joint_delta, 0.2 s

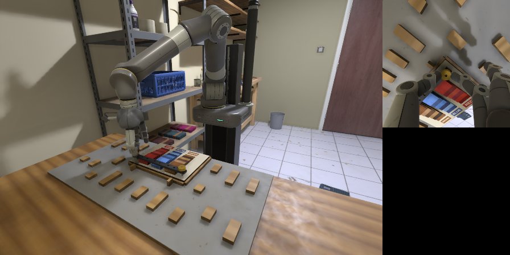R joints -33 40 -58 104 21 69 82, 584 -92 77, 0 0 -100, -78 -62 0, 20, tips 0 -23 175, 30 95 176, 0 20 178, -30 94 176. Torso joints 663. Base. Camera 1014 457 408, -79 -51 -35, -53 85 -3

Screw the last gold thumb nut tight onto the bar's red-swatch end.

R474529456500529525639486t500503500i500500500m500496499r500500500 B500500500
